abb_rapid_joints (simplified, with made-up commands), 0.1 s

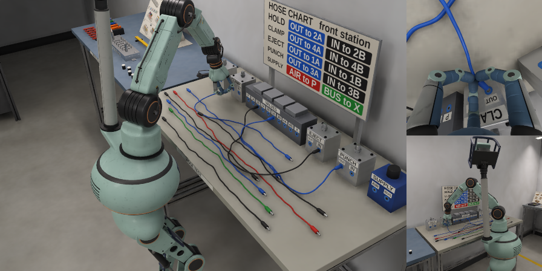R joints -32 34 98 -19 34 22, 477 272 41, 20 -2 -98, 89 42 17, 2, tips 0 -8 132, 10 5 133, -7 2 133. Torso joints 291. Base. Camera -403 -1275 1004, 36 75 -56, 88 -48 -7
MoveAbsJ [-32.1,34.2,98.5,-19.2,33.9,22.2], v10, fine, tool0;
g_MoveTo 2.3;
Set_thumb [0.0,-8.4,131.8];
Set_index [10.2,4.9,133.3];
Set_middle [-7.4,2.2,133.1];
Set_torso [291.3];
Set_base [0.0,0.0,0.0];

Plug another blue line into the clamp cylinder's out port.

MoveAbsJ [-31.6,34.8,97.8,-19.0,33.9,21.6], v40, fine, tool0;
g_MoveTo 0.0;
Set_thumb [0.0,-4.2,129.1];
Set_index [1.0,0.5,127.2];
Set_middle [1.2,-0.9,126.9];
Set_base [0.0,-0.1,0.0];
